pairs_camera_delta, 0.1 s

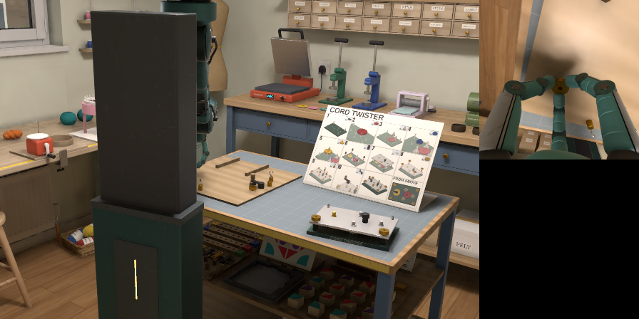R -170 19 1987, -2 96 30, 69 22 -68, 20, tips 0 -16 152, 16 9 151, -17 10 152. Base. Camera 651, 2 -96 -29

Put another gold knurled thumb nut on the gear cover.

position x=+12 y=-34 z=-20 rotation rx=-0.1 ry=+0.1 rz=+0.0 grip=-15 thumb thumb_x=+0 thumb_y=+13 thumb_z=-6 index index_x=-15 index_y=-8 index_z=-8 middle middle_x=+16 middle_y=-10 middle_z=-9 | base forward=+0 left=+0 turn_left=+0.0
